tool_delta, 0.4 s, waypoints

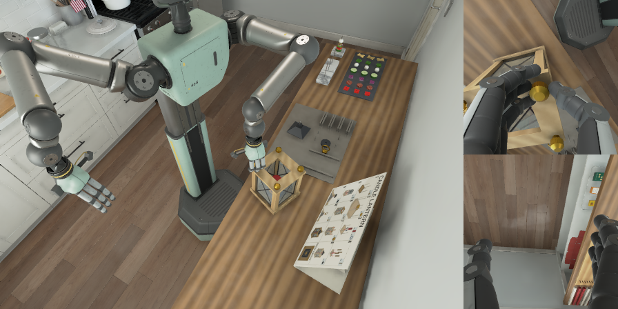R -505 765 431, 0 100 0, 94 -1 -33, 126, tips 0 -75 145, 23 74 147, 0 74 147, -23 74 147. L 37 965 675, 0 100 0, -31 0 95, 21, tips 0 19 145, 23 -9 147, 0 -20 147, -23 -12 147. Base. Camera 1188, -5 80 60, 100 6 0

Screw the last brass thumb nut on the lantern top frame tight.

R500500500m500500500r500500500 L500500500501500510483t500493498i500504499m500504499r500504499 B500500500
